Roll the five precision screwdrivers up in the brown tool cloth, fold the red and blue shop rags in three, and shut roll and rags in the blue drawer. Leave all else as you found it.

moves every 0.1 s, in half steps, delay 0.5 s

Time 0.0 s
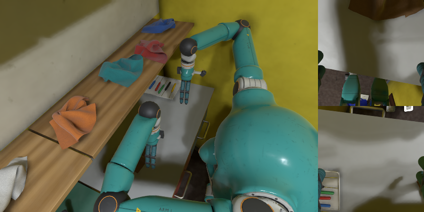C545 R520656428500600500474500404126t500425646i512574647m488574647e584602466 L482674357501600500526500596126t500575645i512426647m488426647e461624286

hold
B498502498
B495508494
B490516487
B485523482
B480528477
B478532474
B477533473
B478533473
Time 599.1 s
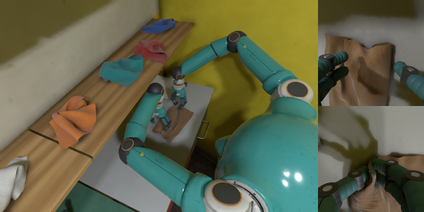C545 R512703450500600499582500443000t500492646i512509647m488509648e576605447 L484695407501600500418500557069t500544646i512458647m488458647e466639335

R498480500501500508500 L509498518506500503500
R498480500501500508500 L509498520506500503500
R498482498501500506500e510486500 L511498520504500501500
R496482499501500506500e509484497 L509498518504500501500
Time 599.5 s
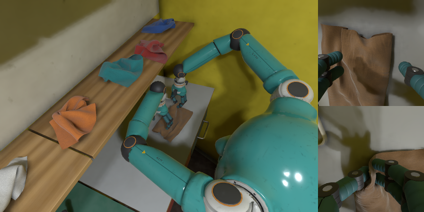C545 R511699449495600500582504443000t500492646i512509647m488509648e579603447 L486694411499600503418497557079t500548646i512452647m488453647e467639337

R496486499499500506500 L508500513504500501500
R498488500 L505498509504500503500
L503504505
R500498500
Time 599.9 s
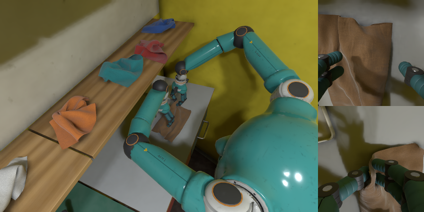C545 R510695449490599500582509443000t500492646i512509647m488509648e582601448 L488694415498600507418494557079t500548646i512452647m488453647e469638339

hold
hold
R500498500500500502500 L501502504498500498500t500502500i500499500m500498500
L505508509
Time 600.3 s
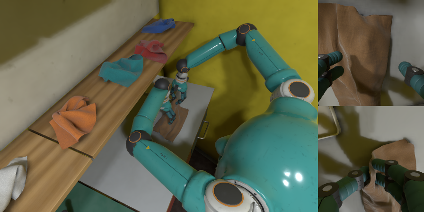C545 R510692449486599500581512443000t500492646i512509647m488509648e584599447 L490694418497600509418492556079t500548646i512452647m488453647e471638341

R498496500501500504500 L508512515496498497500t500501500
R496494499501500504500 L509514520497498495500
R496492501501500504500 L511514520497498495500
R498494500501498504500 L509516518497498495500
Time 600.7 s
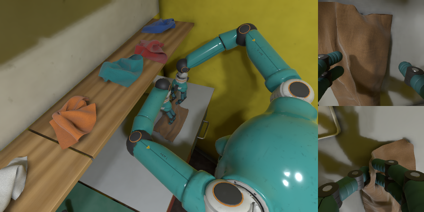C545 R510692449486599500581512443000t500492646i512509647m488509648e584598447 L490694418496599509418492557079t500548646i512452647m488453647e471638341

R498494500501498506500 L506520515496500497500
R496492499499500506500 L504524511496500497500
R496492499499500504500 L503526507
R496494499501500504500 L501526504498498498500
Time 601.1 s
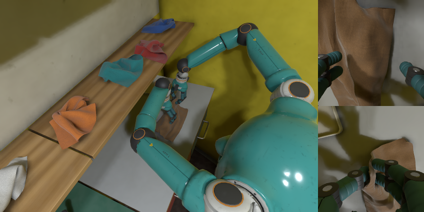C545 R509691449483599501581514443000t500492646i512509647m488509648e585598448 L491696421499600507417495556081t500550646i512452647m488451647e475638344

R498494500501500504500 L501520504498498498500
R500496500 L502514502
R500498500500500502500
L498504500
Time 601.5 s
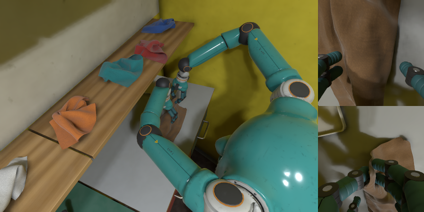C545 R508689449480598501581517444000t500492646i512509647m488509648e587598448 L493700424502600504417499555081t500550646i512452647m488451647e480639348

hold
L500500500
hold
hold
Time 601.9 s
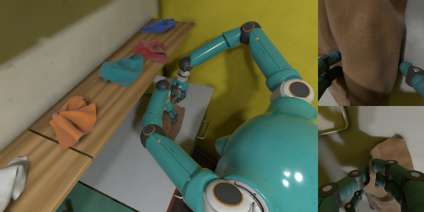C545 R508688449477597501580520444000t500492646i512509647m488509648e588597448 L493704425503600503416501555081t500550646i512452647m488451647e482641349

L500502500
hold
hold
hold
L500502500
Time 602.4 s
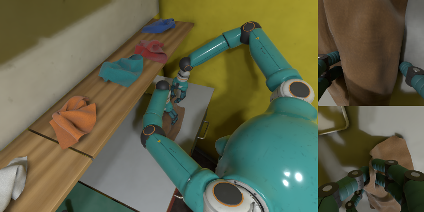C545 R508688449477597501580520444000t500492646i512509647m488509648e588597448 L493705425503600503416501555081t500550646i512452647m488451647e482641349

hold
L500502500
hold
hold
hold
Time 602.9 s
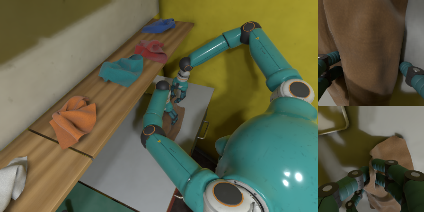C545 R508688449477597501580520444000t500492646i512509647m488509648e588597448 L493705425503600503416501555081t500550646i512452647m488451647e482642349

L500502500
hold
L500502500
hold
Li500499500
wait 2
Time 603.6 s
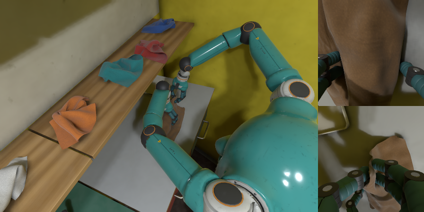C545 R508688449477597501580520444000t500492646i512509647m488509648e588597448 L493706425503600503416501555081t500550646i512452647m488451647e483642349

L500502500
L500504500
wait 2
Lt500495500i500505500m500504500
hold
L500502500i500505500m500504500
Li500505501m500504500
Lt500498500i500505501m500504500
Li500505500m500504500
Lt500496500m500505500
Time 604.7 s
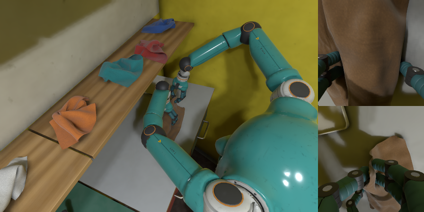C545 R508688449477597501580520444000t500492646i512509647m488509648e588597448 L493706425503600503416501555078t500547646i512452646m488453647e483642349

Lt500496500i500505500m500505500
Lt500495500i500505500m500505500
Lt500495500m500505500
Lt500495500i500505500m500505500
Lt500495500i500505501m500505500
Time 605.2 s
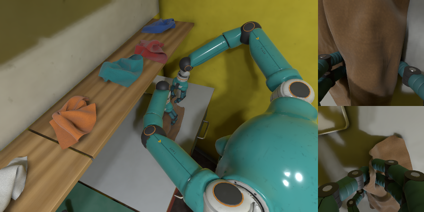C545 R508688449477597501580520444000t500492646i512509647m488509648e588597448 L493706425503600503416501555069t500544646i512457647m488459647e483642349

Lt500495500m500505500
Lt500495500i500505501m500506500
Lt500495500i500505500m500506500
Lt500495500i500505500m500506500
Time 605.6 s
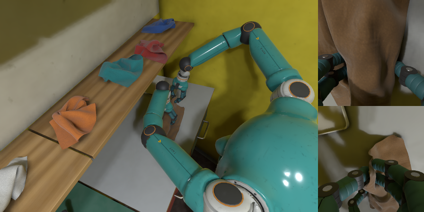C545 R508688449477597501580520444000t500492646i512509647m488509648e588597448 L493706425503600503416501555059t500538646i512460646m488464647e483642349

Lt500494500i500505500m500506500
Lt500494500i500505500m500506500
Lt500494500i500505500m500506500
Lt500494500i500505500m500506500
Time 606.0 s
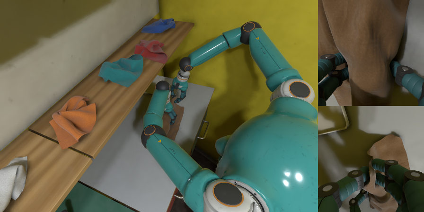C545 R508688449477597501580520444000t500492646i512509647m488509648e588597448 L493706425503600503416501555049t500532646i512463647m488470647e483642349

Lt500494500i500505500m500507499
Lt500494500i500505500m500507499
Lt500494499i500505500m500507499
Lt500494499i500505500m500506499
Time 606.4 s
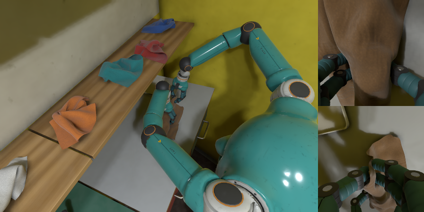C545 R508688449477597501580520444000t500492646i512509647m488509648e588597448 L493706425503600503416501555037t500526646i512467647m488477647e483642349

Lt500494500i500505500m500505500
Lt500495500i500505500m500505500
Lt500495500i500505500m500505500
Lt500494499i500505500m500506499
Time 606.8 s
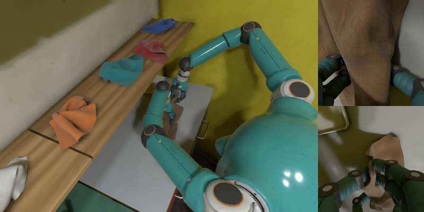C545 R508688449477597501580520444000t500492646i512509647m488509648e588597448 L493706425503600503416501555025t500519646i512471647m488483647e483642349

Li500505500m500506499
Lt500495500m500506500
Lt500495500i500504500m500506500
Lt500495500i500504500m500507499
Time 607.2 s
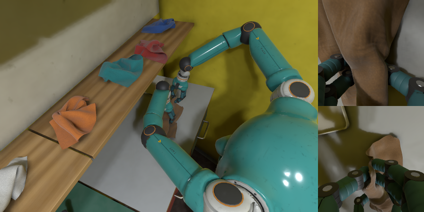C545 R508688449477597501580520444000t500492646i512509647m488509648e588597448 L493706425503600503416501555015t500514646i512476646m488488647e483642349

Lt500493499i500505500m500505499
Lt500498499i500505500m500502499
Li500506500
Li500506500
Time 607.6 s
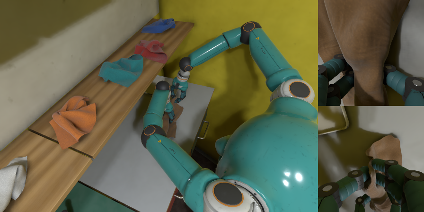C545 R508688449477597501580520444000t500492646i512509647m488509648e588597448 L493706425503600503416501555007t500509646i512480646m488492648e483642349

Li500506500
Li500506500
Li500506499
Li500502499m500503499
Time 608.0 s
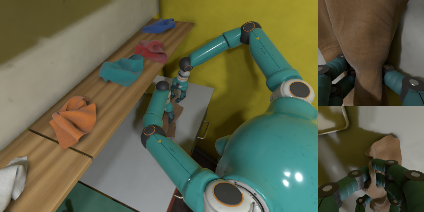C545 R508688449477597501580520444000t500492646i512509647m488509648e588597448 L493705425503600503416501555003t500508647i512483647m488493648e483642349

Lt500494498i500503499m500506498
Lt500491496i500505498m500508497
Lt500489495i500507497m500510496
hold
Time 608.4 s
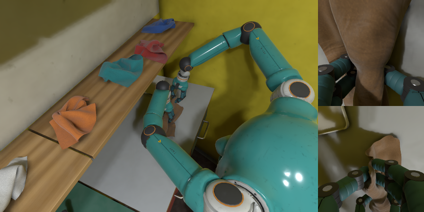C545 R508688449477597501580520444000t500492646i512509647m488509648e588597448 L493705425503600503416501555002t500509646i512487647m488493648e483642349

hold
hold
L498502500
hold
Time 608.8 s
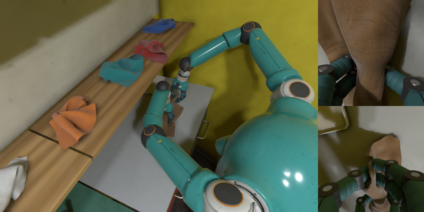C545 R508688449477597501580520444000t500492646i512509647m488509648e588597448 L493706425503600503416501555000t500508646i512488647m488493648e483642349

hold
hold
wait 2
L500502500
hold
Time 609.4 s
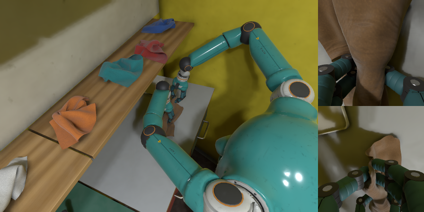C545 R508688449477597501580520444000t500492646i512509647m488509648e588597448 L493706425503600503416501555000t500508646i512489646m488493648e482642349

hold
hold
hold
hold
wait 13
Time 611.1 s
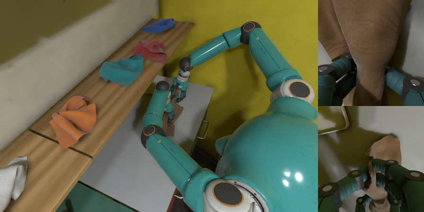C545 R508688449477597501580520444000t500492646i512509647m488509648e588597448 L493706425503600503416501555000t500508646i512489646m488493648e482642349

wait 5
R500504500500500498500 L500500500498500502500
R500510502498500498500 L500498500495500503500
R501518504497498495500 L500496500495500503500
R503520505497498495500 L502492502495500505500
R503522505497500495500 L502490502495500505500
R503522505497500495500 L502490500495500505500
R503524505497498495500 L502492498495500505500
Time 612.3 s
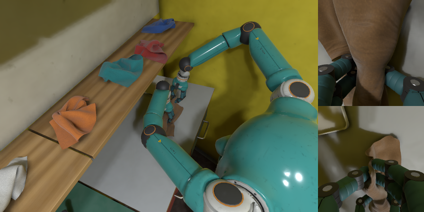C545 R508689449478597501580519444000t500492646i512509647m488509648e588597448 L493705425502600502416501554000t500508646i512489646m488493648e483642349

R501522504497498495500 L504490499495500505500
R502520502495498495500e486510500 L502490500495500505500
R504520501495498495500 L502492500495500505500
R502518500494500499500 L502492498495500505500
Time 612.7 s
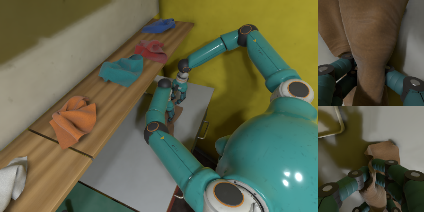C545 R508693450481598499581515444000t500492646i512509647m488509648e586600448 L493704425499600499416500554000t500508646i512489646m488493648e485640352

R500516498492500501500 L502488500495500505500
R501516496490500500500 L502492498493500505500
R503518496492500499500 L502494498493500505500
R501514496494500501500 L502494500495500505500
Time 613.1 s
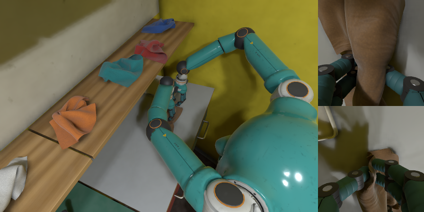C545 R509698450484599495583510445000t500492646i512509647m488509648e584603449 L494702425495600495416499555000t500508646i512489646m488493648e488638354

R500510498496500501500 L502494500
hold
hold
hold
